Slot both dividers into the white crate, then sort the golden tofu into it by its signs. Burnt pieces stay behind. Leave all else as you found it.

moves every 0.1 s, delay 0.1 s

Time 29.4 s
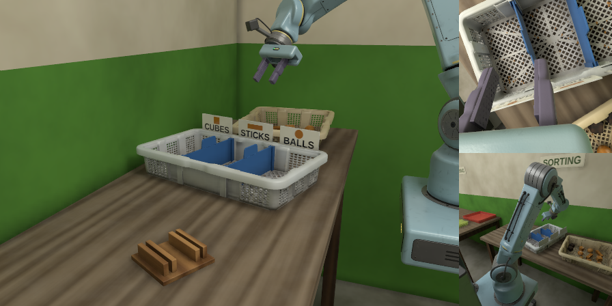C517 R520531506450575455433500574046e613458504

R521499560500522500500
R521500560500522501500e515500505
R521501561500522501500e514501507
R522501560500522500500e510502507
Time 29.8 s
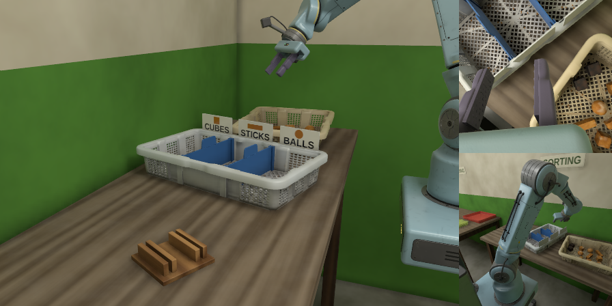C517 R529531532438574474461500592046e620456503

R522502560500522500500
R522503559500521500500
R521505556500520500500
R519507551500519501500
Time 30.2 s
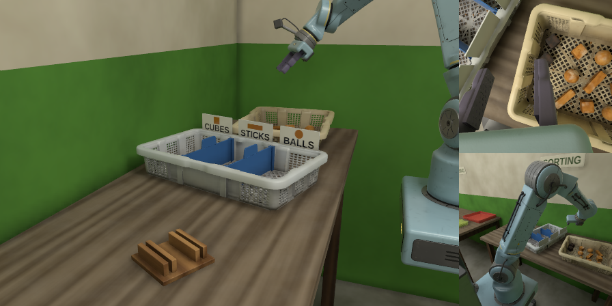C517 R539532558433574495492500600046e624457507

R515507541500515501500
R511506528500511500500
R505503515
hold
